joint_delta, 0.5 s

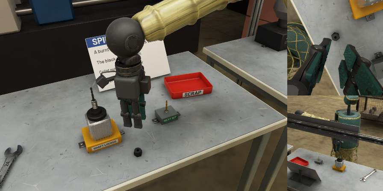R joints 127 46 63 126 -68 -77 -137, 564 -138 154, -3 0 -100, 48 -88 -1, 26. Torso joints 566. Base. Camera 203 180 568, 58 -58 -58, -73 -68 -5

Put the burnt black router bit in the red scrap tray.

R525436522349671350480500 B500500500
